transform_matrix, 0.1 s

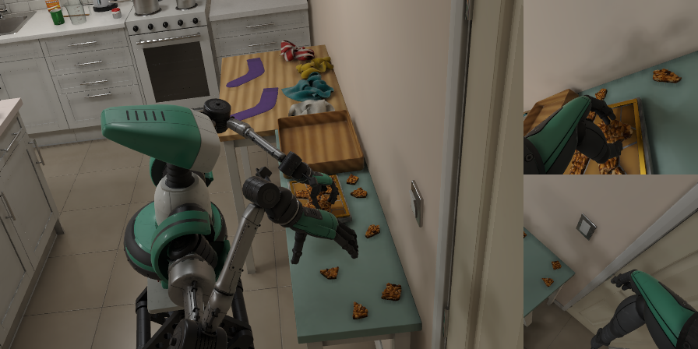R 317 -395 421, 3 -1 -100, 100 0 3, 96, tips 15 -12 123, 21 106 124, 4 106 125, -13 107 122, -28 104 102. L 474 254 56, 1 0 -100, -94 -33 -1, 39, tips 15 -19 124, 23 -73 125, 7 -72 125, -10 -41 61, -21 -40 56. Base. Camera 131 -1295 1229, 8 83 -54, 98 -17 -12
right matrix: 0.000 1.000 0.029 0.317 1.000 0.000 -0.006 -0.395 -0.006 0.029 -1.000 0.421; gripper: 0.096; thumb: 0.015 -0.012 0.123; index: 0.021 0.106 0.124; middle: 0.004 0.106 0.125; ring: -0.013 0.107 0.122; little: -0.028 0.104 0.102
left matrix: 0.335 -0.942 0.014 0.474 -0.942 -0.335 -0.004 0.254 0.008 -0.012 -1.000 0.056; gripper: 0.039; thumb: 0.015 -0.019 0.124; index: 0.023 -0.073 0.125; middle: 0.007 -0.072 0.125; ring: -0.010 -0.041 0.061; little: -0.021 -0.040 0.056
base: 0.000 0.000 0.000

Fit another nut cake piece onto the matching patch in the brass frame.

left matrix: 0.335 -0.942 0.014 0.474 -0.942 -0.335 -0.004 0.253 0.008 -0.012 -1.000 0.055; gripper: 0.024; thumb: 0.015 -0.023 0.123; index: 0.023 -0.070 0.125; middle: 0.007 -0.071 0.125
